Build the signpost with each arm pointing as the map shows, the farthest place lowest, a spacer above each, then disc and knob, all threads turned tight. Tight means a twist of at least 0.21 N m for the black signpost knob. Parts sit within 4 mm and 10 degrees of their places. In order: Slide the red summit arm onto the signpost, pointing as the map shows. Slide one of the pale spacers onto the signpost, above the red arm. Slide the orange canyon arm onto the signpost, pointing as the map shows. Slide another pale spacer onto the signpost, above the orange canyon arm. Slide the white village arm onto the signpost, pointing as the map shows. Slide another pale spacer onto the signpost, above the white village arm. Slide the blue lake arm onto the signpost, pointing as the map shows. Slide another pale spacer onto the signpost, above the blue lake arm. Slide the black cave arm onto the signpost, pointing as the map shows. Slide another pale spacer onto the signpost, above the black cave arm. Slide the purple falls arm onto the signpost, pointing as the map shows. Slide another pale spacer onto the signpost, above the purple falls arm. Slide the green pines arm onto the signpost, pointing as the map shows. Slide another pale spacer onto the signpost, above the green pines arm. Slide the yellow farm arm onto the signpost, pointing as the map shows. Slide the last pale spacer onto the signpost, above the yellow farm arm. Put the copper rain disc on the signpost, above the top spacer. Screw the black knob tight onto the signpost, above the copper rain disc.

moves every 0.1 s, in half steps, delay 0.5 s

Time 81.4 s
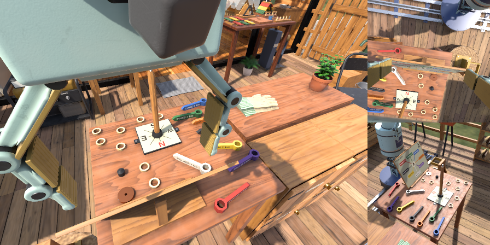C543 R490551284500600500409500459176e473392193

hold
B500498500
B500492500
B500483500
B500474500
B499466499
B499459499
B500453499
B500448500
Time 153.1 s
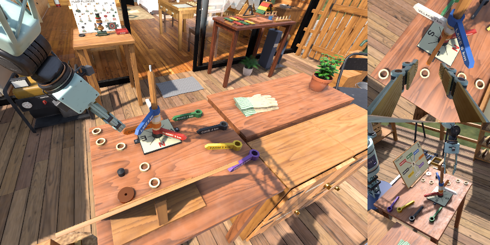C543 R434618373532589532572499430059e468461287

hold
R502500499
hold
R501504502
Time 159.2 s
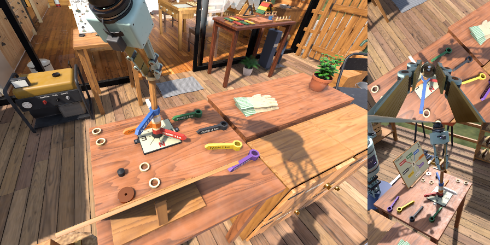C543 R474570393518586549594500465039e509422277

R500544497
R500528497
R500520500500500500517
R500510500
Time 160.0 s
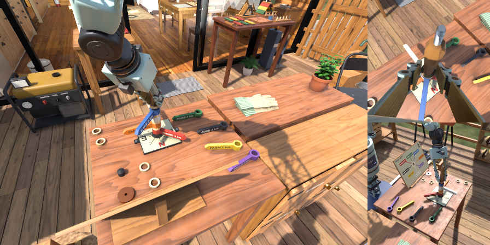C543 R474600393518585549594500465039e500436290

R496484488
R491470477
R489458466
R489460464498498501500
R490460458497488500500
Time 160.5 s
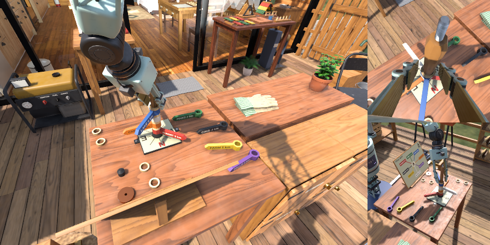C543 R474602393518585549594500465056e500437291

R499466454496480501496
R519492455491484501500
R543516457488494504492
R570544471483512504500
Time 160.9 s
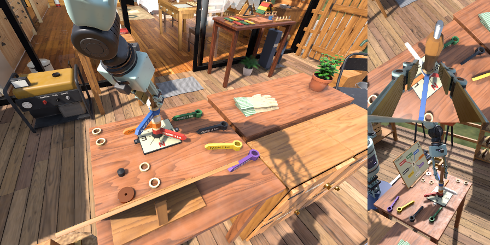C543 R472595388518585549594501465056e501431284

R591562487483526504497
R604572513485536503500
R610570528488544504500
R609562544492546503500
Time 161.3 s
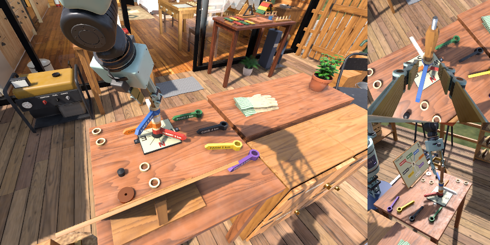C543 R474590378512587548597500476049e507424278

R606556553496546501496
R602554563497546500500
R600552569500546500500
R597552572502548499500
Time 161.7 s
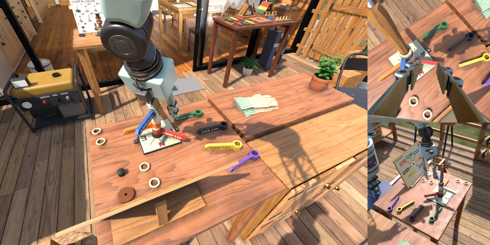C543 R494603377517592537590501457045e513430290

R593554569502546499500
R579556557502540499500
R564552543502532499500
R541542527503522500500
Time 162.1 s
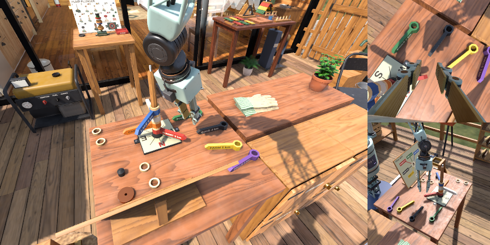C543 R517616389525593525570500428041e522442306

R525530514503514500500
R511514505
hold
R500500500
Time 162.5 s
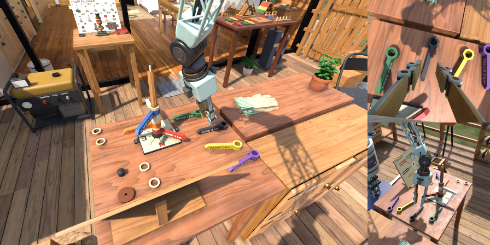C543 R534626400531594515545499411041e529453318

hold
R501502502
R504512502
R510528503
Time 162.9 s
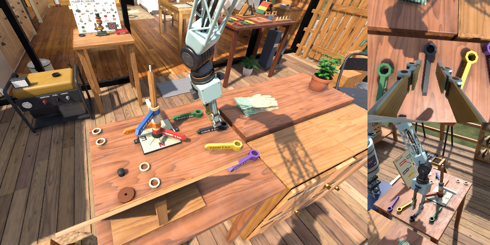C543 R540633404531594511534499406041e532460324

R513540505
R516542506
R512536504
R508524504502500499460
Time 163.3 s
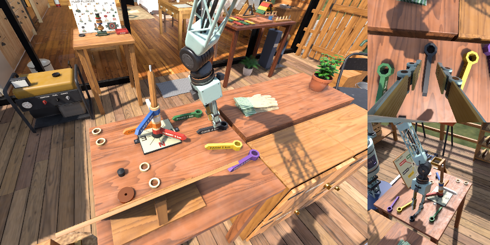C543 R540633404532594512535500406041e532461324

R504510502
R503506500
hold
hold
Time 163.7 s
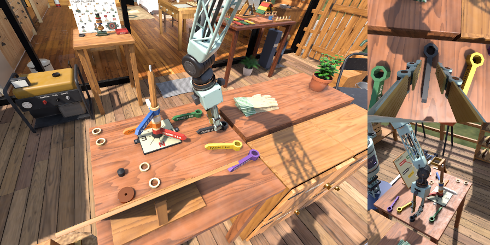C543 R543642405532594511535500406041e533467328

hold
hold
hold
R500480500
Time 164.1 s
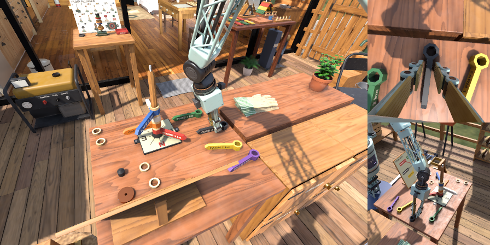C543 R544644406532594512535500406016e533468329

R500460500
R499446498498510501500
R499446498498522501500
R495440496498542501500
R488430494498560501500
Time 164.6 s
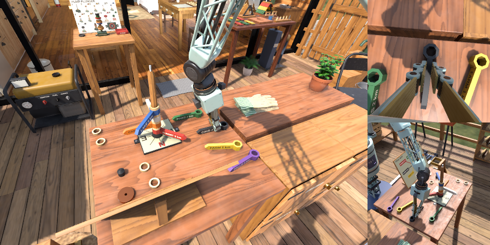C543 R544644406532594512535500406013e533467329

R478418486498576501500
R467412481500588503500
R458408478498592504500
R451410478498592504500
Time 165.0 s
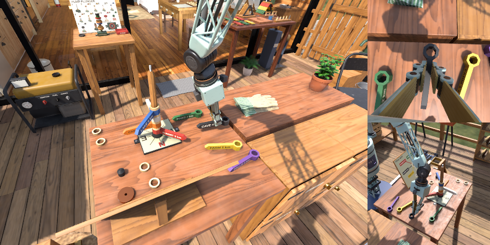C543 R544632405533594509524501403013e534461325

R442408477498592504500
R438404478498592504500
R432400479498594504500
R427398483495594503500
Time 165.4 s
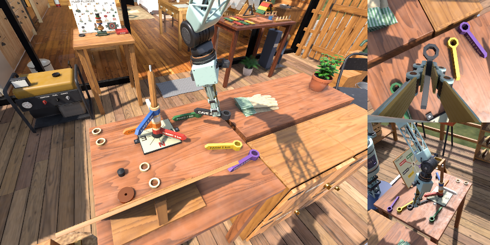C543 R538614402530595491465502406013e534457322

R423396488495592503500
R423396491492592503500
R422394493492590506500
R421396502492588506500
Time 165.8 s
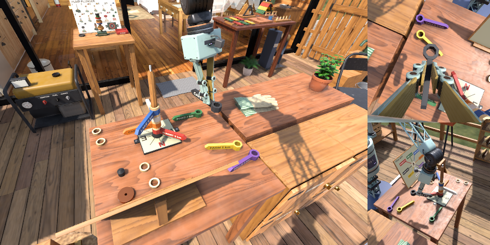C543 R528596398519596477418502442013e535453320

R421402506493588507500
R424414510493586507500
R434438510496580508500
R446464513499570506500
